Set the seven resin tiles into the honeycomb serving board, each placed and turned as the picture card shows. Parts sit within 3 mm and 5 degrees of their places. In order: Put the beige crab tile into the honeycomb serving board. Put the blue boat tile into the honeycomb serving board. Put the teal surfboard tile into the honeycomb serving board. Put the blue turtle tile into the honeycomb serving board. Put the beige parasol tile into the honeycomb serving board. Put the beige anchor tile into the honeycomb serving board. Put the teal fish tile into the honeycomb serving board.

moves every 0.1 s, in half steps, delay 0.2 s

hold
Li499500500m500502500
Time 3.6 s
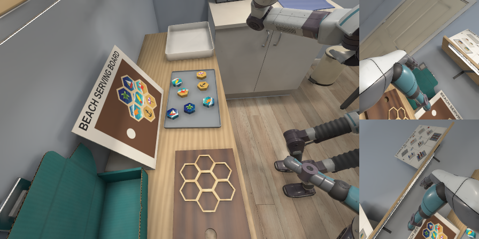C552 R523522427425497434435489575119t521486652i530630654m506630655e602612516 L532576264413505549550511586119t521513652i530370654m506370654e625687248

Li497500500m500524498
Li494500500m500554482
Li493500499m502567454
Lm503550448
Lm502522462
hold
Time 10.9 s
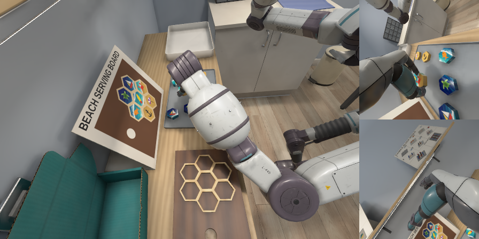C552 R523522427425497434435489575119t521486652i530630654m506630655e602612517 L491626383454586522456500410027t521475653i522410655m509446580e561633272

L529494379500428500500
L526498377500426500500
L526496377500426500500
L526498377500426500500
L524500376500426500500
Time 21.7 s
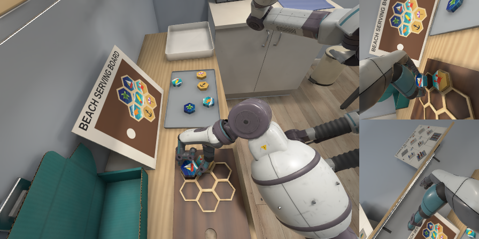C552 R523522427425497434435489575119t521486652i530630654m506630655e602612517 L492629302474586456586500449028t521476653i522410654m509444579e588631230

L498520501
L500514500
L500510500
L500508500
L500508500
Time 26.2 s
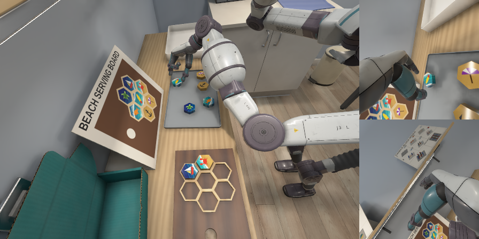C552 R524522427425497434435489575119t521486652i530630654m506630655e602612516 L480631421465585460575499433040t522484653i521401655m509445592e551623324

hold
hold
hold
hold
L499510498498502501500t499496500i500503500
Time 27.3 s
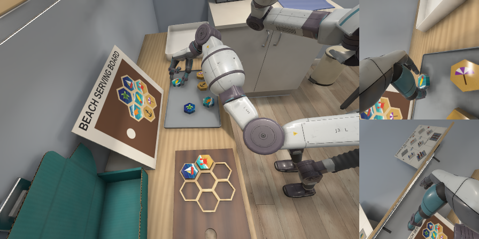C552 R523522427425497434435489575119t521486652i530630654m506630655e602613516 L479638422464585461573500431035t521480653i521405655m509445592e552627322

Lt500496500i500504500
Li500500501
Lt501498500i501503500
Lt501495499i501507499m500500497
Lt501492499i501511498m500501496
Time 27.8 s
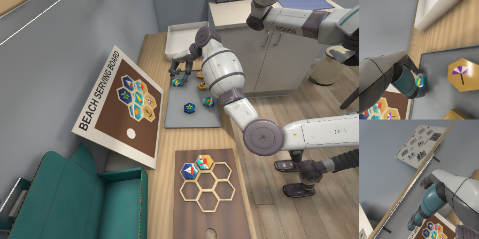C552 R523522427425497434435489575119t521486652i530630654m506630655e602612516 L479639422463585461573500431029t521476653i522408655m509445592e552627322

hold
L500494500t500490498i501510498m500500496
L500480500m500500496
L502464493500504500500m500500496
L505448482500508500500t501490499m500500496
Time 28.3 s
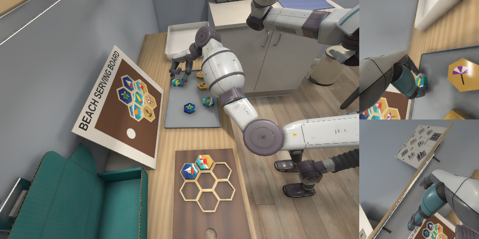C552 R523522427425497434435489575119t521486652i530630654m506630655e602613516 L479638422464585461573500431027t521476653i522410655m509446586e552627322

L510448455501518502500e492480444
L516458428500528500500m500500496
L521474396500540500500
L526484377499548498500m500499497
L527490367499552498500
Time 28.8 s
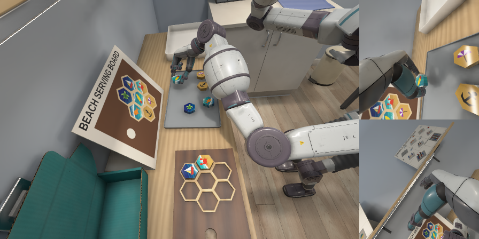C552 R524522427425497434435489575119t521486652i530630654m506630655e602612517 L482628412457584467561500421027t521476653i522410655m509446581e551623312

L526492365501552498500e542522341
L526496365501552498500e550516347
L526498363499552498500
L526500365499554498500
L524500363501554498500
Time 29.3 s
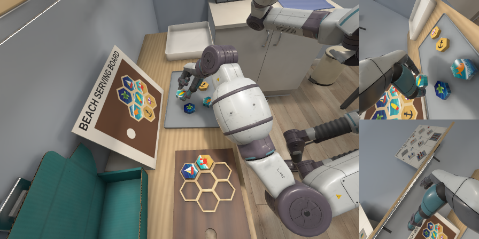C552 R524522427425497434435489575119t521486652i530630654m506630655e602613517 L489625377446584491516500401028t521476653i522410655m509445579e562630267

L524500363501554498500
L522502364499552496500
L523502366499554496500
L523500366499554498500
L523502366499554498500
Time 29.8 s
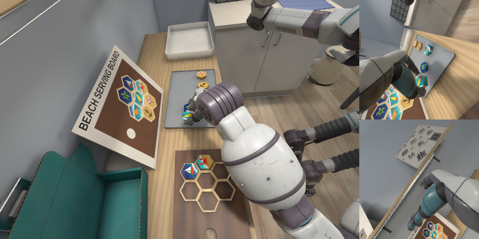C552 R524522427425497434435489575119t521486652i530630654m506630655e602612517 L495625344448584517470500405028t521476653i522410655m509445579e578632242

L521502367499552496500
L519504367497552497500e523480466
L519504367498554499500
L519506373498552499500e512474478
L517512389497546497500e512456471
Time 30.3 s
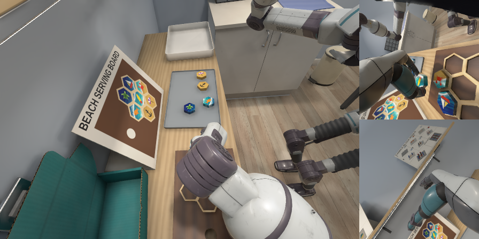C552 R523522427425497434435489575119t521486652i530630654m506630655e602612517 L502625312461584538430500429028t521476653i522410655m509445579e587630231

L512514413497534497500e512448469
L508514443497522497500e510462478
L505514469498514499500e507476488
L502512485e505480490
L500506492e504486493
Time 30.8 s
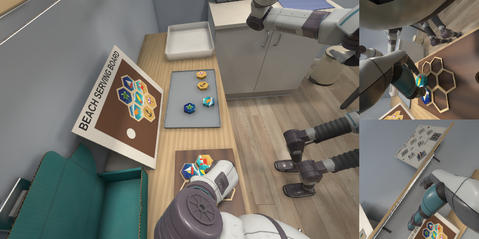C552 R524522427425497434435489575119t521486652i530630654m506630655e602612517 L505628293474584548413501450028t521476653i522410655m509445579e590622225

Le501490496
hold
L500500500498500501500
hold
hold
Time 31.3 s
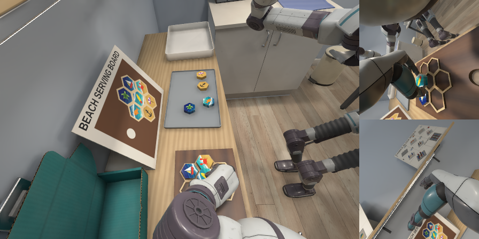C552 R523522427425497434435489575119t521486652i530630654m506630655e602612516 L505629292474585547413501451028t521476653i522410655m509445579e590619224

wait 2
L501510502
L502520501498500499500
L501526502
L500522500
L500516500
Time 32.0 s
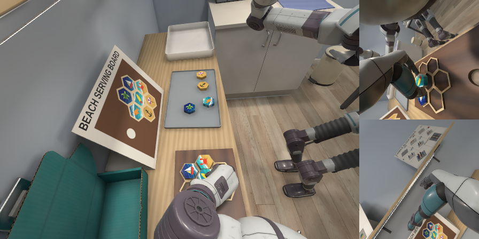C552 R523522427425497434435489575119t521486652i530630654m506630655e602612516 L506632292475585546413500451028t521476653i522410655m509445579e591621224

L500510500
L500506500
L500508500
L500508500
L500506500
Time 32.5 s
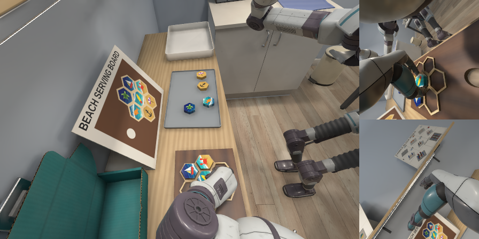C552 R523522427425497434435489575119t521486652i530630654m506630655e602612516 L505635292475585546413500451028t521476653i522410655m509445579e591622224

L500506500
hold
hold
hold
Lt501495499i501505499
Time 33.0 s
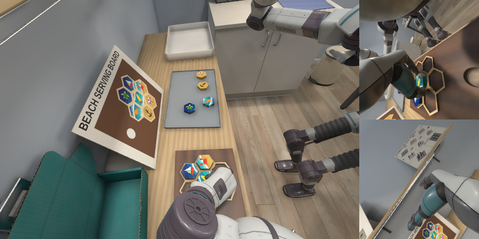C552 R524522427425497434435489575119t521486652i530630654m506630655e602612517 L505636292475585546413500451028t521476653i522411654m509445579e591622224

L502504499t501500500i500501500
Lt500501500i500499500
hold
L500500500t500501500i500499500
L500496500i500498500
L500482500t500505500i499494500m500500501
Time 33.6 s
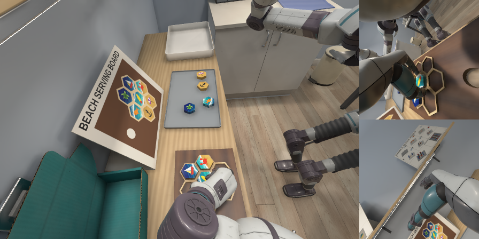C552 R523522427425497434435489575119t521486652i530630654m506630655e602612516 L506636292475585546413500451030t521478653i522410654m509445579e591622224

L499470502t500507500i499491500m500501506
L498462513498494501500t501505500i500493500m500502509
L499462532498484501500t500502500i500497500m500501509
L495468562500468500500t500499500m500500507e503492495
L493478590499452498500t500499500m500499505e507498494
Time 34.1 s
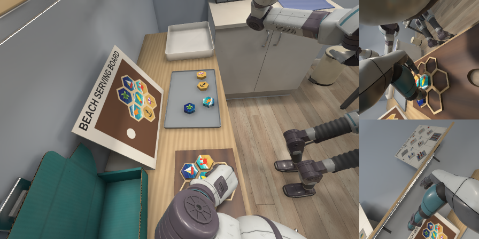C552 R523522427425497434435489575119t521486652i530630654m506630655e602612516 L505632293474586545413500450040t521484653i521401654m509446585e590621224

L491486615499438498500e503502497
L489490633500430500500e499504502
L488492641502428499500e487502512
L486492642504428501500e474496524
L485496640504428501500
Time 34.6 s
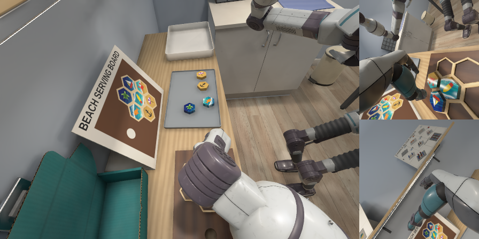C552 R523522427425497434435489575119t521486652i530630654m506630655e602612516 L502626319457587524448499415039t521483653i521401654m509446592e588620226

L485498638502430501500
L485500638502430501500
L483504639502430501500
L484510630504434501500
L484518615502442501500
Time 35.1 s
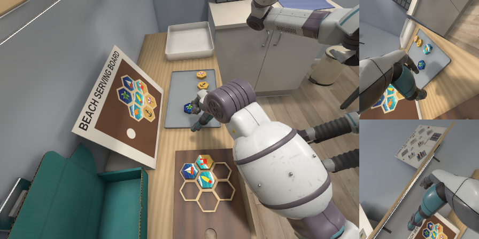C552 R524522427425497434435489575119t521486652i530630654m506630655e602612516 L498626349452588498502499400039t521483653i521401654m509446592e577617237

L487526583501458504500
L493530552501474504500e472508554
L497524526501486502500
L499516511501492502500
hold
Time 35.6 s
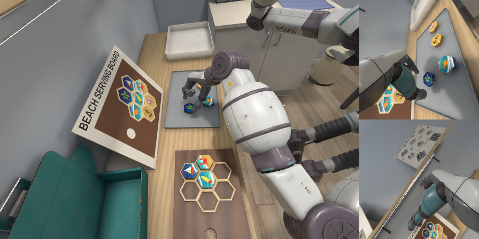C552 R523523427425497434435489575119t521486652i530630654m506630655e602612516 L495631373457588479544500410039t521483653i521401654m509446592e563618259

L499504502
hold
L500500500
hold
hold
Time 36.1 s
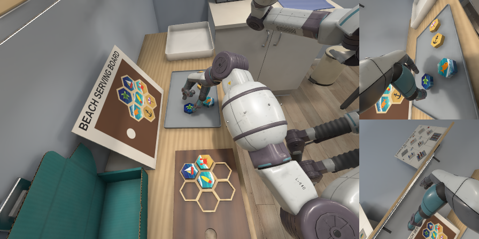C552 R523522427425497434435489575119t521486652i530630654m506630655e602612517 L494633374457588478547500412039t521483653i521401654m509446592e562619261

hold
L500512500
L500524500499500498500
L500532500
L498530501t500498500i500502500
L500524500500502500500t500495500i500505500
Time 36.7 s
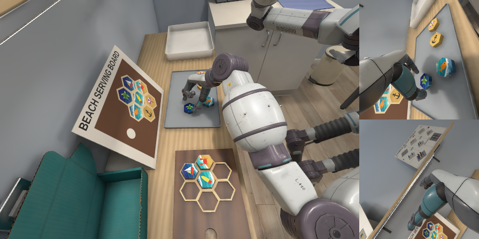C552 R524522427425497434435489575119t521486652i530630654m506630655e602612517 L495635374458588477547500412039t521483653i521401654m509446592e562620260

L500514500t500492500i501508500
Lt500490500i501505500
L500502500t500496500i501505500
Lt500501500i500501500
Lt500499499i500504499m500500499
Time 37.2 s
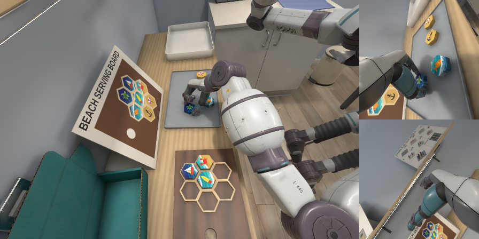C552 R523522427425497434435489575119t521486652i530630654m506630655e602612517 L495640374458588478546500411029t521476653i522407655m509446592e563623260

Lt501494499i501507499m500500496
Lt501491499i501509499
Lm500500496
L500492500t501491499i501509499m500500496
L500480500t501491499m500500496
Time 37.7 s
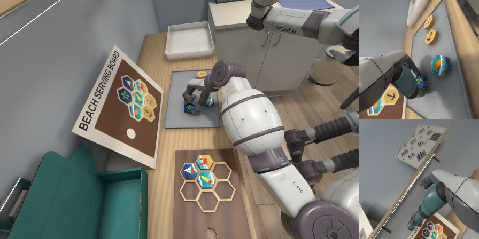C552 R523522427425497434435489575119t521486652i530630654m506630655e602612517 L495640374458588478546500411027t522475653i522410654m509446589e563623260

L500462494500498500500m500500496
L499450484500496500500m500500496e497468490
L499448461500492500500
L499460434500488500500m500500496
L497474407500484500500
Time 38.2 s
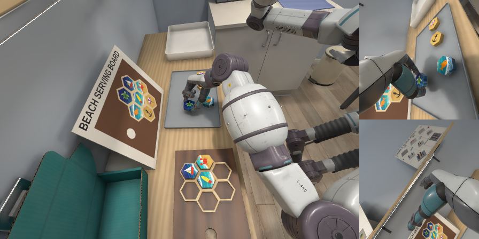C552 R523522427425497434435489575119t521486652i530630654m506630655e602612517 L494631371458588477549500413027t522475653i522410654m509446582e563617258

L495484387500480500500
L495490378499478498500m500499498e547488426
L495492378499476498500e551488424
L495494378500476500500e554490428
L495498378500476500500e555494432
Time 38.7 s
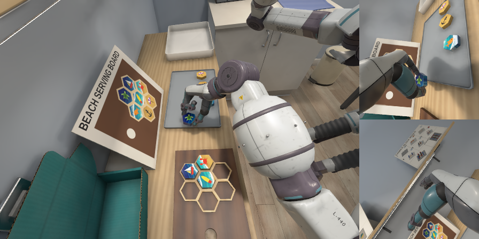C552 R523522427425497434435489575119t521486652i530630654m506630655e602612517 L494626343463588470563500422028t522475653i522410654m509445579e573615241

L494498376500478500500e556490435
L494498376498478501500
L494498376498476501500
L495502378499476498500
L495504385499478498500e555488452
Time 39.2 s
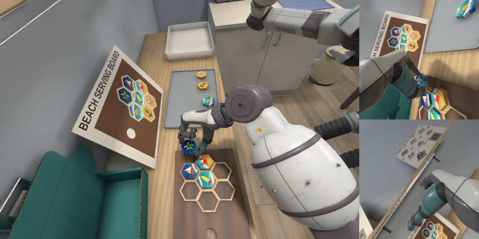C552 R523522427425497434435489575119t521486652i530630654m506630655e602613516 L493626311469588463577500436028t522475653i522410654m509445578e588613224

L496508395500480500500
L497512420498484501500
L499516448
L498514473500496500500
L498510488
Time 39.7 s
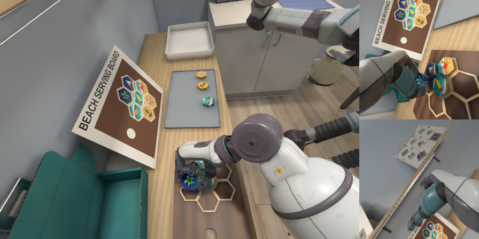C552 R524522427425497434435489575119t521486652i530630654m506630655e602613517 L492628288475588459586500448028t522475653i522410654m509445578e600612215

L498504494500498500500
hold
hold
hold
hold
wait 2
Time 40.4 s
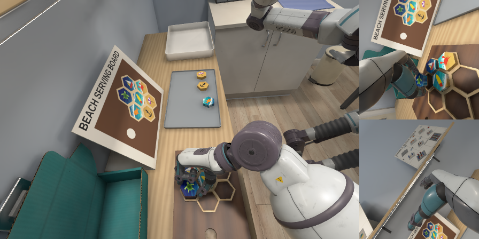C552 R523522427425497434435489575119t521486652i530630654m506630655e602612516 L492630286476588459586500450028t522475653i522410654m509445578e601613214

hold
L501510502498500501500
L501520502
L501524502
L500520500
L500514500
L500508500
L500506500
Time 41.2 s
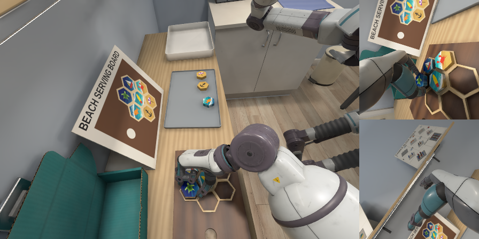C552 R523522427425497434435489575119t521486652i530630654m506630655e602613516 L492634287476588458586500450028t522475653i522410654m509445578e601614214

L500508500
L500508500
L500506500
L500504500
hold
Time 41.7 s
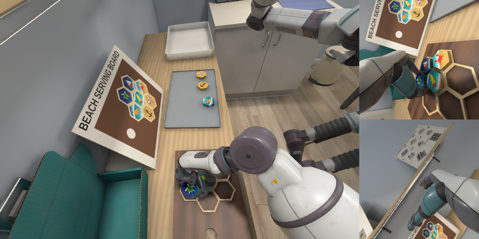C552 R523522427425497434435489575119t521486652i530630654m506630655e602612516 L492636287476588458586500450028t522475653i522410654m509445578e602615214

hold
hold
L500502500t500495499i500505499
Lt500499500i500501500
Lt500501500i500499500
hold
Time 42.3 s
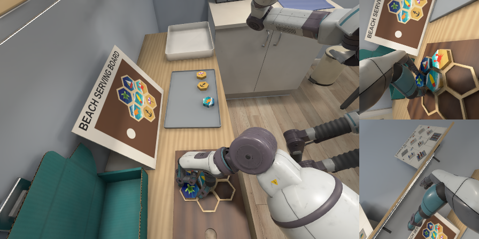C552 R524522427425497434435489575119t521486652i530630654m506630655e602612516 L492636287476588458586500450028t521476653i522409654m509445578e602615214

L500498500t500501500i500499500
L500494500t501502500i500499500
L500484500t501506500i500495500m500500501
L501472502500502500500t500507500i500493500m500501507
L503462511498508501500m500502509
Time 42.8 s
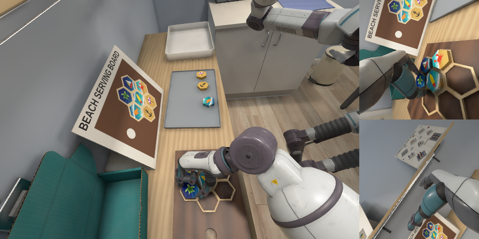C552 R523522427425497434435489575119t521486652i530630654m506630655e602613516 L492636287476588458586500450031t522478653i522407655m509445578e602615214

L506460527500514500500t500502500m500502509e490482503
L510468555500528500500m500500507e487486506
L514478583500542500500m499499505e483494511
L519488607500556500500m499499504e479502515
L523492618500564500500t499500500
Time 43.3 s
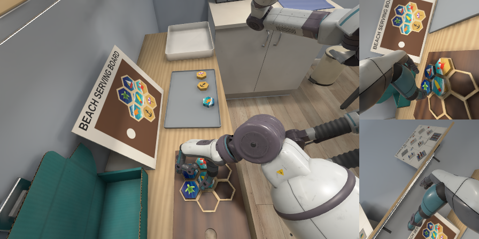C552 R524522427425497434435489575119t521486652i530630654m506630655e602613516 L493627294470587462578500438039t522484653i522401655m509446590e599612215

L523496625500568500500m500500501
L521498625500568500500
L519500626502568499500
L519500626502570499500e446514551
L519500626502570499500e441512561
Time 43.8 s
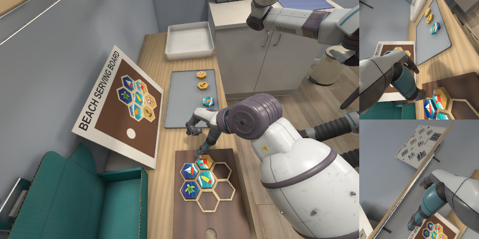C552 R524522427425497434435489575119t521486652i530630654m506630655e602612516 L498626325454587483533499406040t521484653i522401655m508446593e591614222

L518500624502568499500e438516571
L517500626502568499500e433518583
L515502627502568499500e430516594
L514500625500568500500
L514500625500568500500
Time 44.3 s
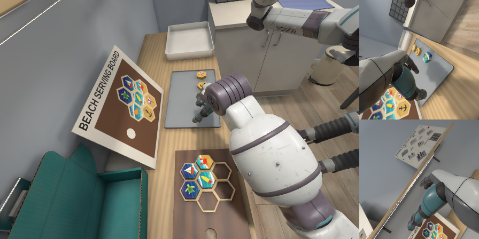C552 R524522427425497434435489575119t521486652i530630654m506630655e602612516 L503625358452587513474500403040t521484653i522401655m508446593e576617238

L514500625500568500500
L513502628500566500500e436498636
L511500628500566500500e441486645
L511500628500566500500e448480653
L511502628500566500500e457476665
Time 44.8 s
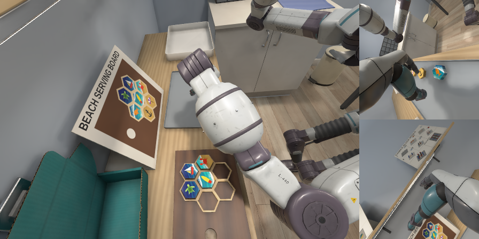C552 R523522427425497434435489575119t521486652i530630654m506630655e602612516 L507626394470587540420500440040t521484653i522401655m508446593e556619276

L511508626500566500500e469472670
L510514618499560502500e481464660
L509524602499550502500e489450633
L506528569499534502500e496458591
L503528539499520502500
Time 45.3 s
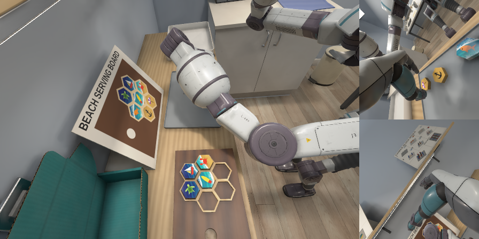C552 R523523427425497434435489575119t521486652i530630654m506630655e602612516 L511628425496586550400501490040t521484653i522401655m508446593e549611316

L501524516499510502500
L498514509
hold
L501502502500500500500
hold
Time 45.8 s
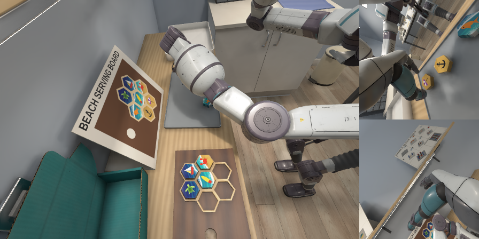C552 R523522427425497434435489575119t521486652i530630654m506630655e602612516 L511633431500587550400500501040t521484653i522401655m508446593e549609324

hold
hold
L498510499
L497522497
L499530496498502501500
L499528498t500498500i499502500
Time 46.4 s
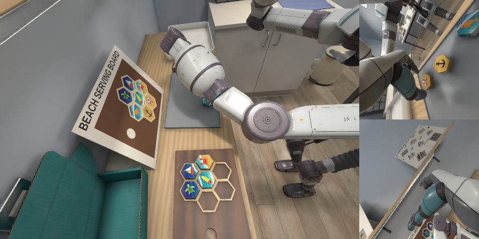C552 R524522427425497434435489575119t521486652i530630654m506630655e602612516 L511634431500586550400500501040t521484653i522401655m508446593e549609324

L500520500t500495500i499505500
L500514500t500491500i500508500
L500508500t500490500i500505500
Lt500496500i501505500
Lt500502500i500505500
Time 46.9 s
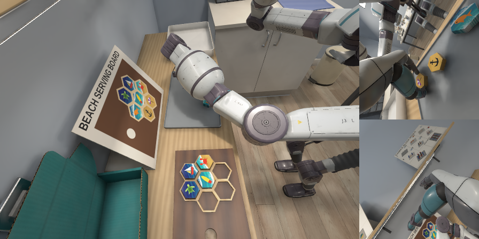C552 R523522427425497434435489575119t521486652i530630654m506630655e602612516 L511640431501587550400500502031t521478653i521406655m508446592e549612324

Lt501499500i501504500
L500500500t501494499i501506499m500500497
Lt501490498i501507498m500500496
hold
L500492500t501490499i501509499m500500496
